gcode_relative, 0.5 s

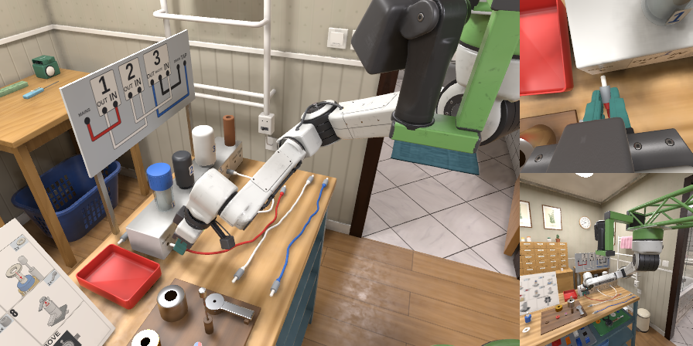R 875 136 49, 46 0 -89, 0 -100 0, 14. Base. Camera 466 644 712, 30 -75 -58, -93 -37 0

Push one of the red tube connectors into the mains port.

G91 G1 X16.2 Y-1.2 Z-2.3 A-0.3 B-0.6 C0.0 S0.0
